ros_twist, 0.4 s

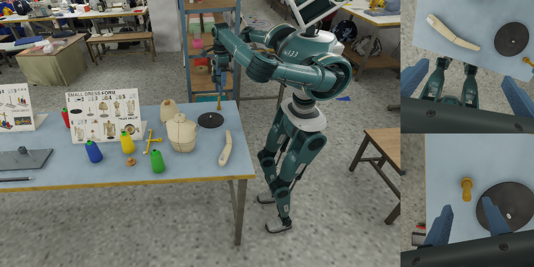R 360 -347 138, 0 0 -100, -27 96 0, 45. L 417 -13 402, 0 0 -100, 0 -100 0, 110. Base. Camera 624 991 906, -7 -77 -63, -99 14 -5

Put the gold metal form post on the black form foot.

right_twist: {linear: {x: 0.002, y: -0.002, z: -0.033}, angular: {x: 0.00, y: 0.00, z: 0.00}}
right_gripper: {position: 0.034}
left_twist: {linear: {x: 0.000, y: 0.000, z: 0.000}, angular: {x: 0.00, y: 0.00, z: 0.00}}
left_gripper: {position: 0.110}
cmd_vel: {linear: {x: 0.000, y: 0.000}, angular: {z: 0.000}}
